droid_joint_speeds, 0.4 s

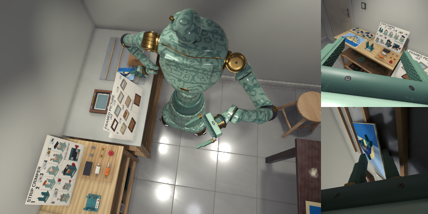R joints -26 51 -59 103 17 -125 116, 23 -462 35, 15 -83 -53, -9 52 -85, 30. L joints 61 52 -32 123 -124 58 -8, 494 137 609, 67 -72 -19, -74 -65 -14, 110. Torso joints 480. Base. Camera 740 141 1659, -30 -17 -94, -32 94 -7

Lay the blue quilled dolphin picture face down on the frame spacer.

[-0.08, 0.02, 0.08, 0.09, 0.02, -0.13, 0.04, 0.81, 0.00, 0.00, 0.00, 0.00, 0.00, 0.00, 0.00, 0.00, 0.000, 0.000, 0.000, 0.000]
